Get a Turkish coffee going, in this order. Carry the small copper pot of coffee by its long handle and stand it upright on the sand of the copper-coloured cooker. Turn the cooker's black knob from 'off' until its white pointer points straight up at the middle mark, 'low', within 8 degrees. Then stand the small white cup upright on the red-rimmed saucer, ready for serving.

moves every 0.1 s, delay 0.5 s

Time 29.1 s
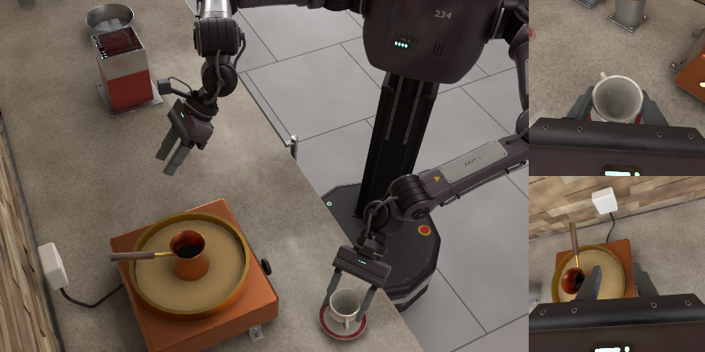C549 R450722451446575461460519590046e476684550 L542777397460561432413500550063e642706460

L502506501
L502503501500500500532
hold
hold
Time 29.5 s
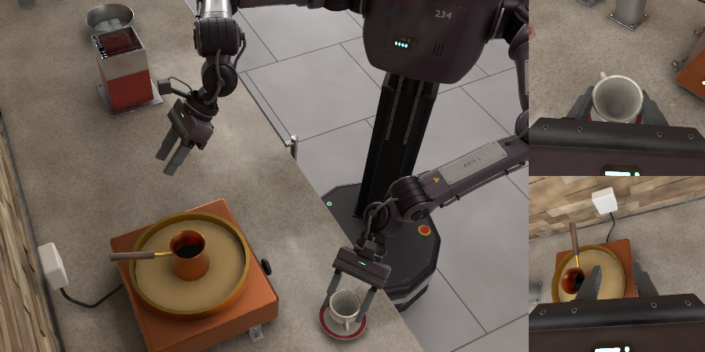C549 R450722451446575461460519590046e476684550 L542779397460562432413500550063e641707460

hold
hold
hold
L502499502
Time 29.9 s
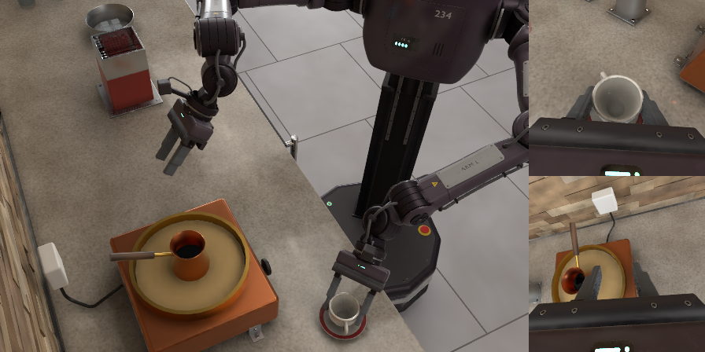C549 R450722451446575461460519590046e476684550 L542782397461562432413500550063e641708461

L504495505
L507489509
L510482515e511489496
L513478520
